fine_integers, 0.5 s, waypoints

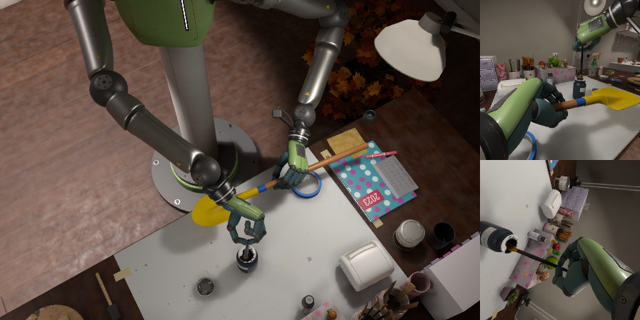R 700 279 231, 85 7 -53, -16 98 -11, 0, tips 19 36 107, 19 53 109, 7 45 62, -10 43 56, -22 42 51. L 463 344 105, 57 -52 -63, -82 -40 -42, 7, tips 16 -34 124, 21 -61 125, 4 -50 126, -12 -50 121, -27 -52 109. Camera 1053 317 1387, -46 -6 -89, -8 100 -3
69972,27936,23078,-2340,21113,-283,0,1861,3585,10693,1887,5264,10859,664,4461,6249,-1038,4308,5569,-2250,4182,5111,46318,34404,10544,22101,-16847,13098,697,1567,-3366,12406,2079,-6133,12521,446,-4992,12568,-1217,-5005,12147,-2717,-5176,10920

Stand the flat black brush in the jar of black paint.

69912,27864,22230,-2337,21113,-280,0,1938,4050,10414,2010,4818,10530,661,4466,6247,-1074,4253,5619,-2211,4176,5137,46340,34409,10561,22103,-16849,13094,0,1692,-4629,12026,2078,-5306,12318,458,-4544,12319,-1217,-4998,12147,-2729,-5214,10920
